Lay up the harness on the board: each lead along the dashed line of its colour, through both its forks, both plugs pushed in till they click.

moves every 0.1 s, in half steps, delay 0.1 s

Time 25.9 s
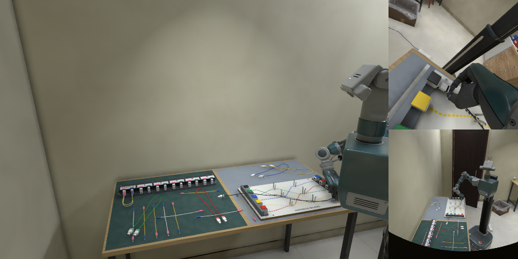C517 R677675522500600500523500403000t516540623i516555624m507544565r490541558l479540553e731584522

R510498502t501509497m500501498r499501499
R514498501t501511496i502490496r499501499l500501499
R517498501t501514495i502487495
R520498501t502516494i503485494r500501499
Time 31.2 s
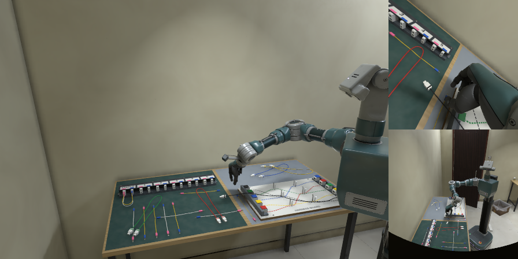C517 R546659537496600497482503598013t515527624i515567625m506543574r490540566l479539559e627594549

R462540499503542495500
R477524499503526497500
R492510499501512499500
hold
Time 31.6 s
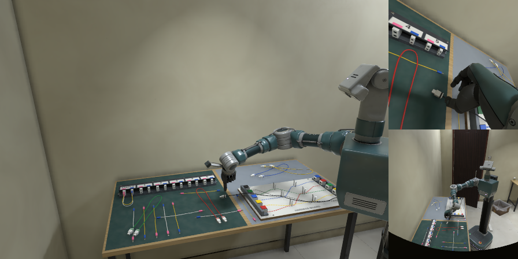C517 R538667538500600500512500599013t515527624i515567625m506543574r490540566l479539559e612600539

hold
hold
R496500498500500494500
R492504499498500489500
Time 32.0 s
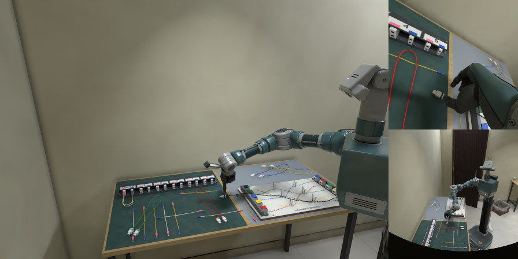C517 R537667538500600500515500599013t515527624i515567625m506543574r490540566l479539559e611601538

R483510499497502479500
R480516499496504471500
R486528496496504471500
R496538496497502479500
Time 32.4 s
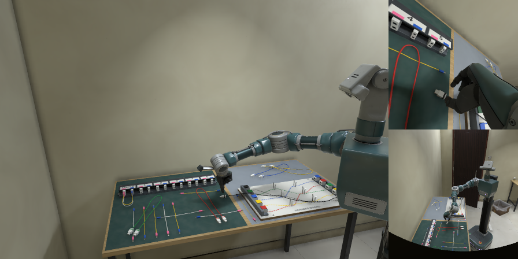C517 R535669538514599498517500599013t515527624i515567625m506543574r490540566l479539559e604602531

R504542496
R509538498500500497500
R509528498
R504516496
